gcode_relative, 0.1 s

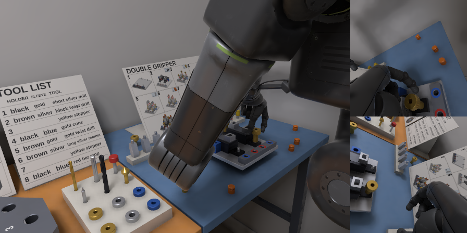R 536 -137 152, 0 0 -100, 25 97 0, 21, tips 15 22 124, 15 73 125, 6 44 74, -10 40 66, -22 39 60. L 344 -89 96, 1 0 -100, -53 85 -1, 8, tips 0 -32 124, 32 -64 125, 7 -44 70, -10 -42 62, -22 -41 56. Base. Camera -187 456 425, 84 -42 -36, -46 -88 -4

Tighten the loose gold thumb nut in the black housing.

T1 G91 G1 X0.0 Y0.0 Z0.0 A0.0 B0.0 C0.0 S21.2
T2 G91 G1 X0.0 Y0.0 Z0.0 A0.0 B0.0 C0.0 S17.9
T2 M100 (thumb) 6.7 0.4 0.0
T2 M100 (index) -6.3 -1.7 0.0
